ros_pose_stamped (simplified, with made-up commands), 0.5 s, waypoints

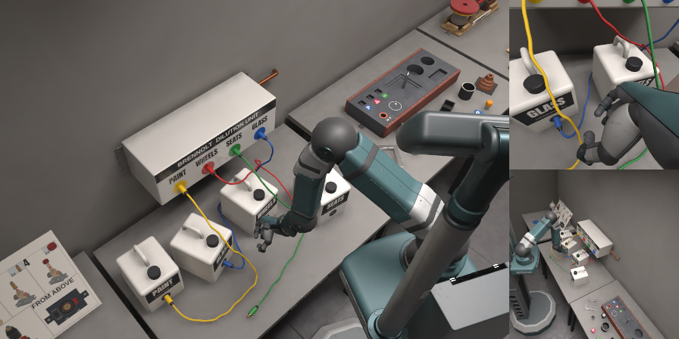R 368 341 155, -21 55 -81, 94 -10 -31, 18, tips 17 24 107, 17 69 108, 6 43 74. Base. Camera -317 564 1469, 58 -18 -79, -30 -95 0
pose: {position: {x: 0.3679, y: 0.3408, z: 0.1550}, orientation: {x: -0.735, y: -0.604, z: -0.097, w: 0.292}}
gripper: {position: 0.0175}
thumb: {thumb_x: 0.0169, thumb_y: 0.0239, thumb_z: 0.1066}
index: {index_x: 0.0169, index_y: 0.0694, index_z: 0.1081}
middle: {middle_x: 0.0061, middle_y: 0.0434, middle_z: 0.0738}
base: {forward: 0.0000, left: 0.0000, turn_left: 0.000}

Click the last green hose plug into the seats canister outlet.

pose: {position: {x: 0.2401, y: 0.3597, z: 0.0585}, orientation: {x: -0.540, y: -0.799, z: -0.124, w: 0.234}}
gripper: {position: 0.0174}
thumb: {thumb_x: 0.0169, thumb_y: 0.0240, thumb_z: 0.1066}
index: {index_x: 0.0168, index_y: 0.0701, index_z: 0.1082}
middle: {middle_x: 0.0061, middle_y: 0.0436, middle_z: 0.0732}
